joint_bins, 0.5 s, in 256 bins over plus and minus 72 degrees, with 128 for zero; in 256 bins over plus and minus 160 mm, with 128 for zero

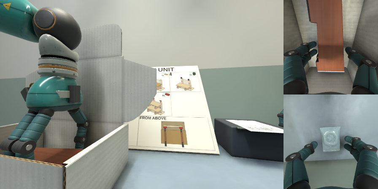R joints 107 65 -79 37 99 -89 -90, 648 -464 33, 0 2 -100, 7 100 2, 70, tips 0 -44 145, 12 43 146, -12 44 146. L joints 130 83 -101 138 -82 72 73, 366 202 37, 0 0 -100, 100 -10 0, 75, tips 0 48 146, 12 -44 146, -12 -44 146. Torso joints 374. Base. Camera 182 15 151, 99 17 1, 17 -99 0

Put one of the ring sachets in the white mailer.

126 128 129 129 128 130 128 142 128 128 128 128 128 128 128 128 128 128 128 128 128 128 128 128 148 128 127 127 128 128 128 128 128 128 128 128 128 128
